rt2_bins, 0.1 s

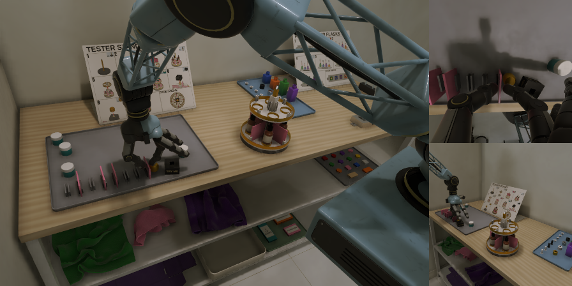R 701 287 53, -1 -10 -100, -18 -98 10, 8, tips 0 -17 176, 30 124 157, 0 15 178, -30 122 159. Camera 40 601 684, 60 -53 -60, -60 -79 10

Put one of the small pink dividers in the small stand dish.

0 128 128 128 128 128 128 243 128 129 128 128 128 128 128 128 128 128 128 128
